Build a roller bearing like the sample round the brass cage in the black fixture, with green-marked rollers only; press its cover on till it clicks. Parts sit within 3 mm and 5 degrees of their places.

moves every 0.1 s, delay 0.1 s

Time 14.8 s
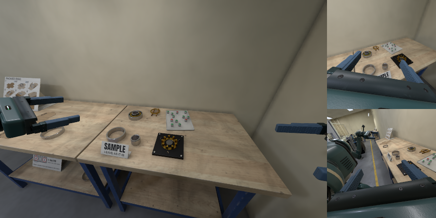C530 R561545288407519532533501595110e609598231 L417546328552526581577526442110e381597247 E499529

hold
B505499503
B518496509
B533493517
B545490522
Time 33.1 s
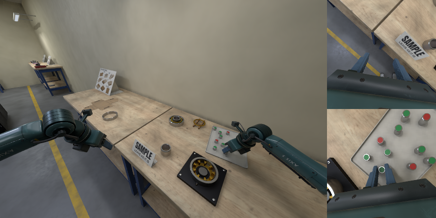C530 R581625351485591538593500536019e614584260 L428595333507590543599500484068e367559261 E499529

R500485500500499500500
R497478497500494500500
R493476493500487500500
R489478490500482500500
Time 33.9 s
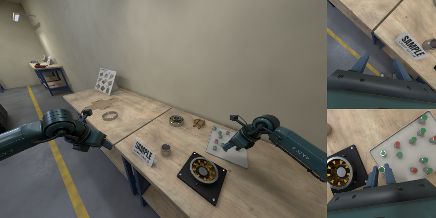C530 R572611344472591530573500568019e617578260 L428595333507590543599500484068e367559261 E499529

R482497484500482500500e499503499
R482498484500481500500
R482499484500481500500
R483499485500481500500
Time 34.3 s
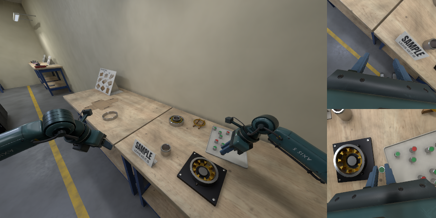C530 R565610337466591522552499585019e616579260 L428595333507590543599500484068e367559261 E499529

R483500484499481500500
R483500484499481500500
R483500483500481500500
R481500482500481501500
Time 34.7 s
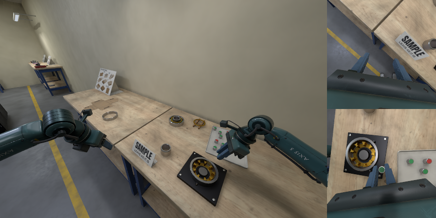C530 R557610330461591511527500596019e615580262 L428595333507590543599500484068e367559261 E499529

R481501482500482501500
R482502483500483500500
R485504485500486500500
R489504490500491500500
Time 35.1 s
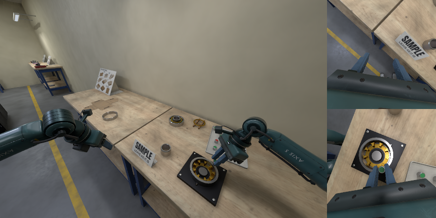C530 R550611324459591502504500600019e614581263 L428595333507590543599500484068e367559261 E499529

R495503495499496500500
R499501499
hold
hold
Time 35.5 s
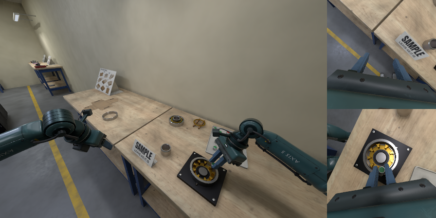C530 R548612322459591499499500600019e613582264 L428595333507590543599500484068e367559261 E499529

R501505500
R501510500
R501512499
R500511500
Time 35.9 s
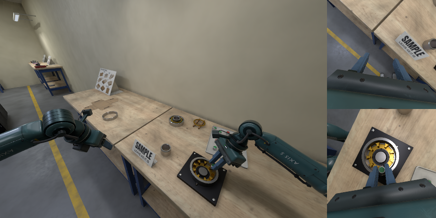C530 R549615322459591499499500600019e613582263 L428595333507590543599500484068e367559261 E499529

R500511500
R500510500
R500506500
hold
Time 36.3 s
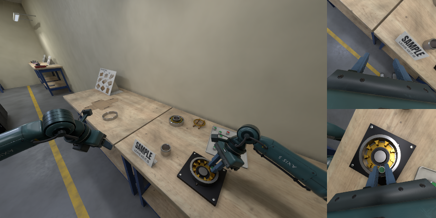C530 R549619322459591499499500600019e613584262 L428595333507590543599500484068e367559261 E499529

hold
R500501500500500500510
R500500500500500500505
R500499500
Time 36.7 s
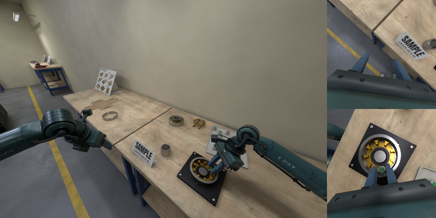C530 R549620322459591499499500600028e613584262 L428595333507590543599500484068e367559261 E499529

R501491501
R502484503500501500500
R505484511501507500500
R509488519501514500500
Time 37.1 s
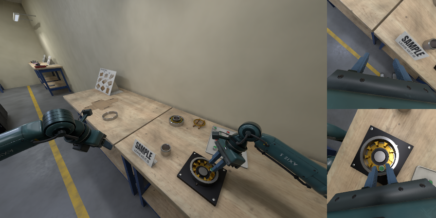C530 R550615324459591501503500600024e613582263 L428595333507590543599500484068e367559261 E499529

R512493522500517500500
R511496522500518500500
R510498522500518500500
R510499521500518500500
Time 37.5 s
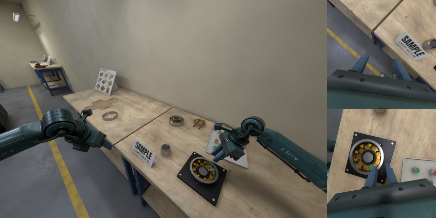C530 R554612332461591510525500597024e613581264 L428595333507590543599500484068e367559261 E499529

R511500520500518500500
R510500519500517500500
R510500519500517500500
R510500520501518500500
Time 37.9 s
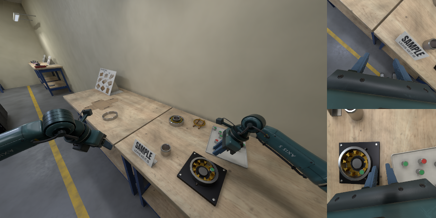C530 R559612341465591521552501586024e612582266 L428595333507590543599500484068e367559261 E499529

R511501520501518500500
R511502519500517500500
R511503519500517499500
R511504520500518499500e492506507
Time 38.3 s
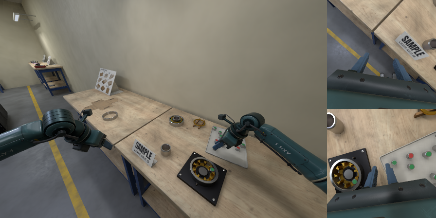C530 R563613349470591528570500572024e611582267 L428595333507590543599500484068e367559261 E499529

R511507519500518500500
R511512518500517500500
R508515513501514500500
R504515508501511500500
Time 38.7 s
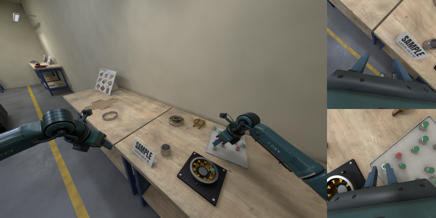C530 R568617356479591535585500552024e608584270 L428595333507590543599500484068e367559261 E499529

R502510503500506500500
hold
hold
R500500500
R500501500500500500506
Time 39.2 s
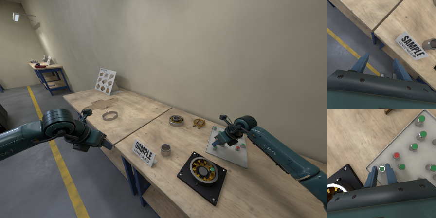C530 R568620358481591536589500546024e607586270 L428595333507590543599500484068e367559261 E499529

R499505500
R499509499
R499511499
R500510499
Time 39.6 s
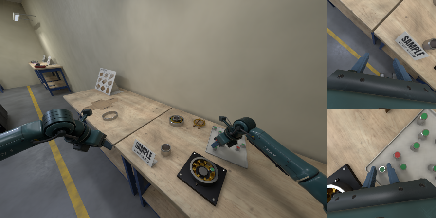C530 R568623357481591536589500545030e606587270 L428595333507590543599500484068e367559261 E499529

R500506500
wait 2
R500500500
R500500500500500500485
hold
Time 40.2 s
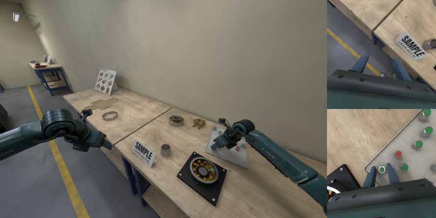C530 R568625357481591536589500546030e606587269 L428595333507590543599500484068e367559261 E499529

hold
hold
R500498500
R500490500
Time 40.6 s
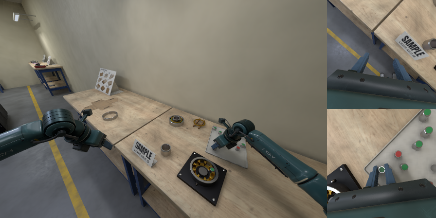C530 R568625357481591536589500546019e606587269 L428595333507590543599500484068e367559261 E499529

R499480497500498500500
R493472485500495500500
R486471472500491500500
R480478461500488500500
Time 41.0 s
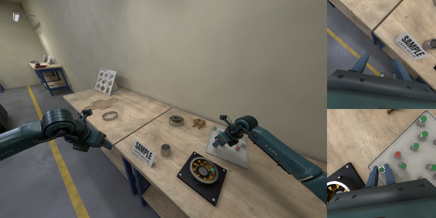C530 R566616353480591536587500550019e609584267 L428595333507590543599500484068e367559261 E499529

R476487454500487500500
R474495450499486500500
R474499449499486500500
R476502451499487500500
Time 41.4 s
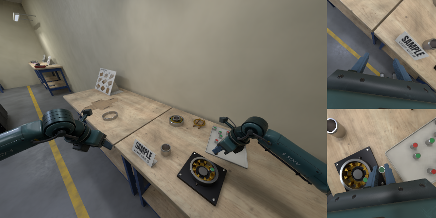C530 R557611337475591532577499563019e614582261 L428595333507590543599500484068e367559261 E499529

R478503455499488501500e508499481
R483505466499491501500e505501486
R489506478500495500500
R494505490500498500500
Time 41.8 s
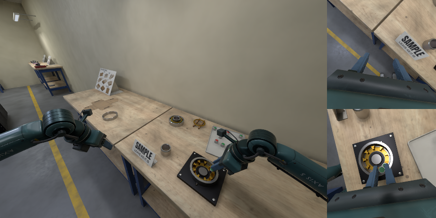C530 R548612318469591527565500576019e618581253 L428595333507590543599500484068e367559261 E499529

hold
hold
hold
R500504500
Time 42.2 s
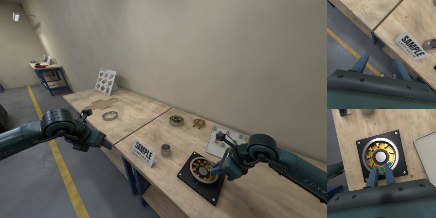C530 R547613316469591526564500577019e618581253 L428595333507590543599500484068e367559261 E499529

R500508501
R500510500
R500510500
R500510500
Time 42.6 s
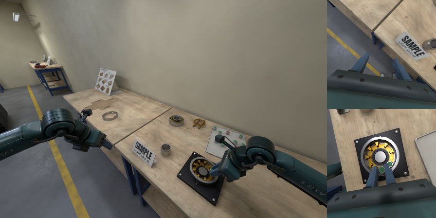C530 R547616316469591526564500577019e618582252 L428595333507590543599500484068e367559261 E499529

R500509500
R500505500
hold
hold
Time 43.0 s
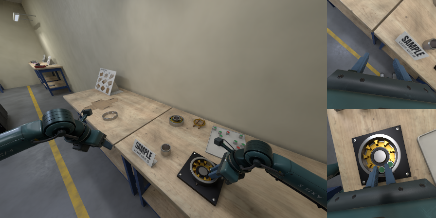C530 R547619316469591526564500577019e618583251 L428595333507590543599500484068e367559261 E499529

R500500500500500500510
R500500500500500500505
hold
hold
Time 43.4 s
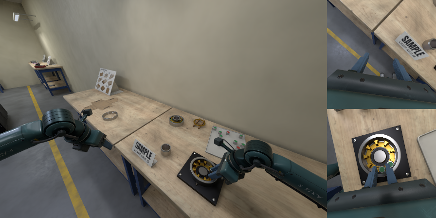C530 R547619316469591526564500577024e618583251 L428595333507590543599500484068e367559261 E499529

R501495501
R502486503
R509482512499504500500
R520485527499510499500
R529491539498515499500
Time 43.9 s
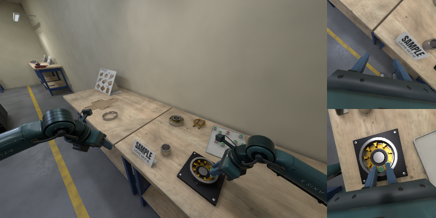C530 R549615319470591527566500575024e618581253 L428595333507590543599500484068e367559261 E499529

R532495544498517499500
R533498545498519499500
R533500544498519498500
R532501542498519498500
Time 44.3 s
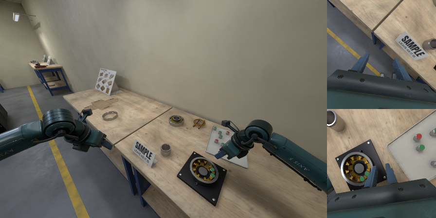C530 R562612336478593530582501557024e615582260 L428595333507590543599500484068e367559261 E499529

R532502543499519498500
R532505543499519498500
R531511541499517498500
R525516533499514499500
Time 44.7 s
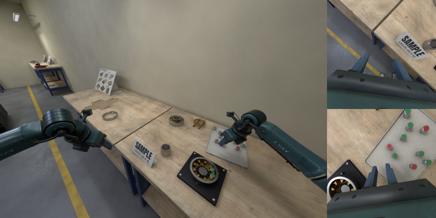C530 R575613354488594532594501533024e609582270 L428595333507590543599500484068e367559261 E499529

R515519520500510499500
R507515509500506499500
R502508502
hold
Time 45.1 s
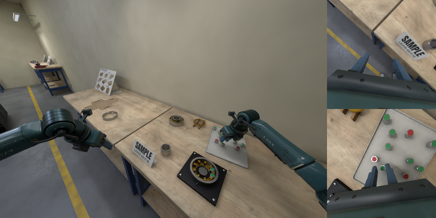C530 R583620363494595532598500518024e605583275 L428595333507590543599500484068e367559261 E499529

hold
hold
R500505500500500500506
R500509499
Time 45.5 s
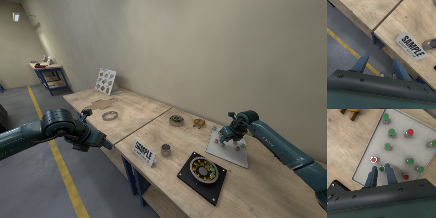C530 R583620364494595532598500517024e605583275 L428595333507590543599500484068e367559261 E499529

R499511499
R499510500
hold
R500502500
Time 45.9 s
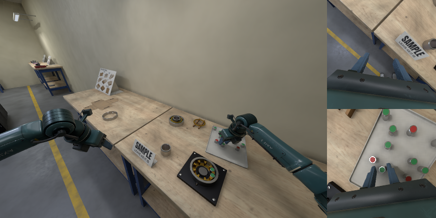C530 R582625363494595532598500517030e605584274 L428595333507590543599500484068e367559261 E499529

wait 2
R501500500500500500485
hold
R500500500
hold
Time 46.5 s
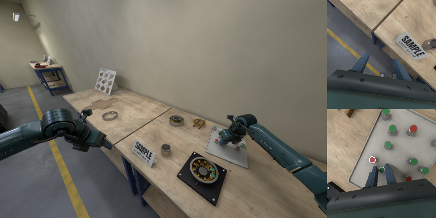C530 R583625363494595532598500517019e605585274 L428595333507590543599500484068e367559261 E499529

R500495499
R499486499
R495477494
R487471485
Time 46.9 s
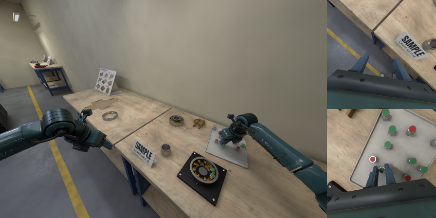C530 R583622363494595532598500517019e605584274 L428595333507590543599500484068e367559261 E499529

R479473474
R473482466e507503487
R469491461
R467497460
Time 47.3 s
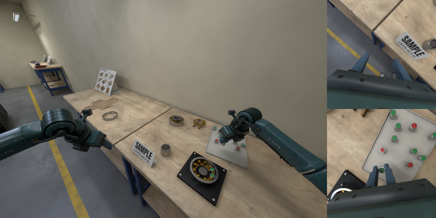C530 R573612351494594533598500517019e609583269 L428595333507590543599500484068e367559261 E499529

R467499460
R467501459
R467501459
R467501460
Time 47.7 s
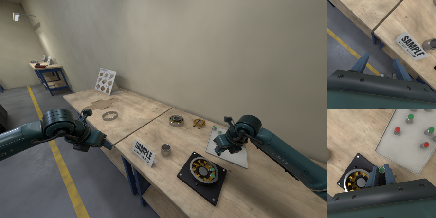C530 R561611336494594533598500517019e610585266 L428595333507590543599500484068e367559261 E499529

R468501460
R469501462e494507502
R473503468e496502504
R482505479
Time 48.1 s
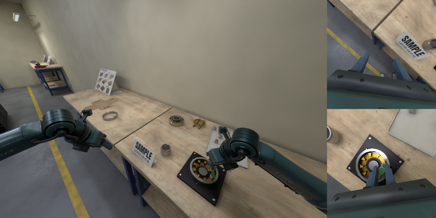C530 R547611320494594532598500517019e608588265 L428595333507590543599500484068e367559261 E499529

R490505488
R496503495
hold
hold
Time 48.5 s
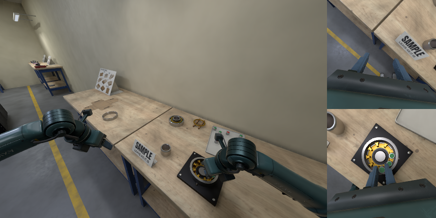C530 R542613314494595532598500517019e607589265 L428595333507590543599500484068e367559261 E499529

R500505500
R499510499
R499511499
R500510500
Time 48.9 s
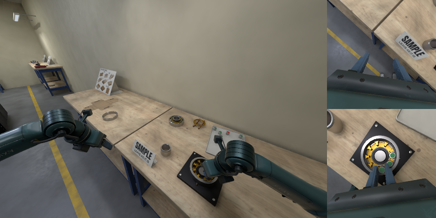C530 R542616313494595532598500518019e607590264 L428595333507590543599500484068e367559261 E499529

R500510500
R500509500
R500505500
R500502500
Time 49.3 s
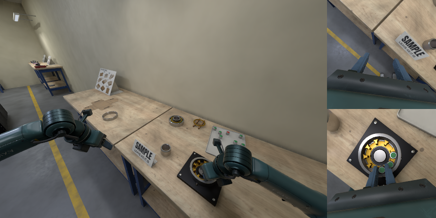C530 R542620314494595532598500518019e608591262 L428595333507590543599500484068e367559261 E499529

hold
hold
R500500500500500500510
R500500500500500500505
hold
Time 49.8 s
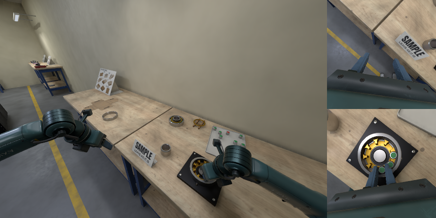C530 R542620314494595532598500518025e608591262 L428595333507590543599500484068e367559261 E499529

hold
R501495501
R503485502
R513481509
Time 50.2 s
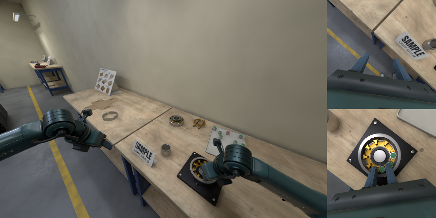C530 R542619314494595532598500518024e608591262 L428595333507590543599500484068e367559261 E499529

R528485520501501500500
R540492528501502500500
R545496531502502500500
R546498532502502500500
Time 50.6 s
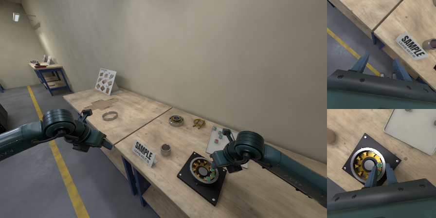C530 R557613324495594534599500515024e615582259 L428595333507590543599500484068e367559261 E499529

R546499533502503500500
R546500533502503500500
R547500533502503500500
R547500533502503500500
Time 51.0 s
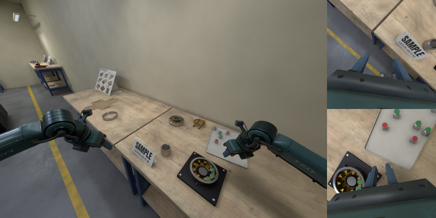C530 R577613338496593536599500512024e619577257 L428595333507590543599500484068e367559261 E499529

R546500533502503500500
R546500533502503500500
R546501533502502500500
R545504532503502500500
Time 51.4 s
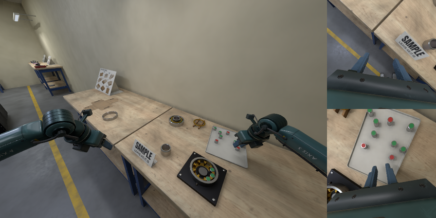C530 R594613350497592538600500508024e619576258 L428595333507590543599500484068e367559261 E499529

R542510530502502500500
R533516524502502499500
R519519515
R508516506501501499500
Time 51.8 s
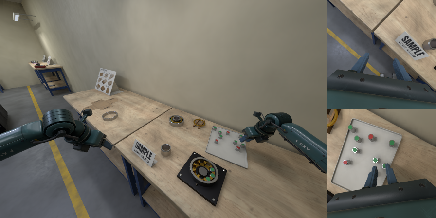C530 R610617361498591540600500505024e615577264 L428595333507590543599500484068e367559261 E499529

R502508502
hold
hold
hold
R499505499500500500506
